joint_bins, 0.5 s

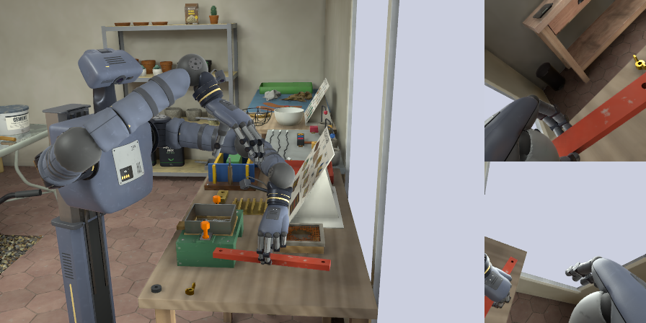R joints 114 35 -76 91 -101 96 -127, 571 -148 395, 0 0 -100, 100 0 0, 96, tips 15 -12 123, 21 106 124, 4 106 125, -13 107 122, -28 104 102. L joints 84 14 -89 65 106 -56 -37, 604 -51 88, 0 0 -100, -15 99 0, 26, tips 15 -27 124, 23 -68 125, 6 -68 125, -10 -40 58, -21 -39 53. Torso joints 678. Base. Camera 1059 -1118 704, -42 86 -29, 90 44 -2

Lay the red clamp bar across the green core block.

128 128 128 127 128 128 128 255 128 128 128 128 128 128 128 128 128 128 128 128 128 128 128 153 128 139 128 138 104 139 31 127 127 128 128 128 128 128 128 128 128 127 127 128 127 127 127 128 128 128
